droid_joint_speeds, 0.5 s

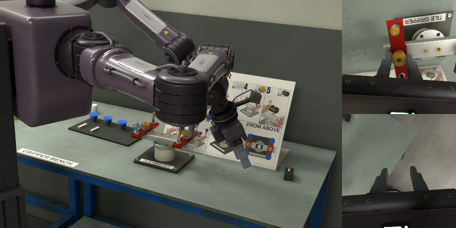R joints 93 96 -92 134 -80 -23 -26, 389 -405 183, 37 -21 -91, -49 -87 0, 44. L joints 114 -13 -133 77 -45 33 -164, 493 -76 122, 0 0 -100, -20 98 0, 28. Torso joints 766. Base. Camera -486 -1145 714, 61 71 -35, 77 -64 3

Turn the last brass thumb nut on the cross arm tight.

[0.00, 0.00, 0.00, 0.00, 0.00, 0.00, 0.00, 0.60, 0.00, 0.00, 0.00, -0.01, 0.00, 0.01, -0.01, 0.64, 0.000, 0.000, 0.000, 0.000]
